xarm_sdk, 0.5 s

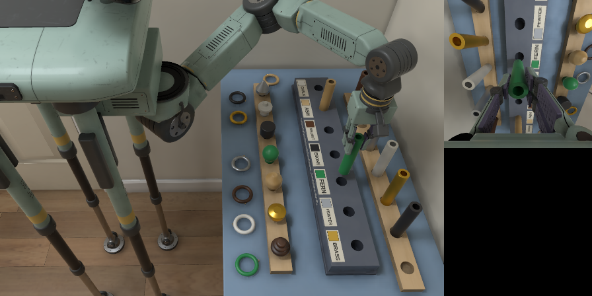R 684 -74 185, 0 0 -100, -100 0 0, 26. Base. Camera 356 -656 901, 1 62 -78, 100 -1 0
arm.set_servo_cartesian([683.9, -74.4, 185.3, -179.9, 0.2, -89.8])
arm.set_gripper_position(182)
base.move(0.0, 0.0, 0.0)

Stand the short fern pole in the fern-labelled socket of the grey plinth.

arm.set_servo_cartesian([679.4, -85.3, 172.5, -180.0, -0.1, -89.8])
arm.set_gripper_position(113)
